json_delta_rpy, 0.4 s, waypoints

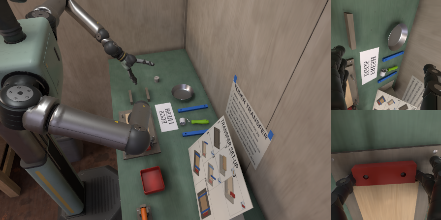R 393 -68 34, -1 2 -100, -100 0 1, 93, tips 0 -58 145, 23 78 145, 0 53 146, -23 79 145. L 483 334 201, 66 -14 -74, 75 4 66, 126, tips 0 76 145, 23 -74 147, 0 -74 147, -23 -74 147. Base. Camera 397 -788 1108, 12 66 -74, 98 -21 -2

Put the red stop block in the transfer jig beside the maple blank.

{"right": {"position": {"x": -0.5, "y": -0.3, "z": 0.3}, "rotation": {"roll": -0.4, "pitch": -0.9, "yaw": -0.1}, "grip": 0.76, "thumb": {"thumb_x": 0.0, "thumb_y": -2.2, "thumb_z": -0.1}, "index": {"index_x": 0.0, "index_y": -0.3, "index_z": 0.1}, "middle": {"middle_x": 0.0, "middle_y": 1.3, "middle_z": 0.0}, "ring": {"ring_x": 0.0, "ring_y": 1.0, "ring_z": 0.0}}, "left": {"position": {"x": -0.1, "y": 0.0, "z": 0.3}, "thumb": {"thumb_x": 0.0, "thumb_y": 0.5, "thumb_z": 0.6}, "index": {"index_x": 0.0, "index_y": 0.7, "index_z": 0.2}, "middle": {"middle_x": 0.0, "middle_y": 0.8, "middle_z": 0.2}, "ring": {"ring_x": 0.0, "ring_y": 0.1, "ring_z": 0.1}}, "base": {"forward": -0.1, "left": 0.0, "turn_left": 0.0}}
